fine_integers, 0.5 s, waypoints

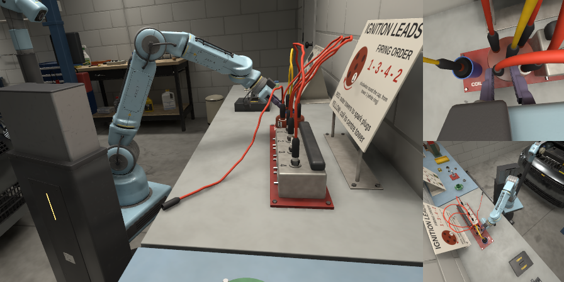R 404 -490 134, 21 -70 -69, -96 -29 1, 26. Base. Camera -602 -761 409, 81 46 -37, 46 -88 -9
40381,-49050,13419,20234,-14954,8635,2630,0,0,0

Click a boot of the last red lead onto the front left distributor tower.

39970,-48008,14249,20304,-14976,8539,2930,-18,-7,0
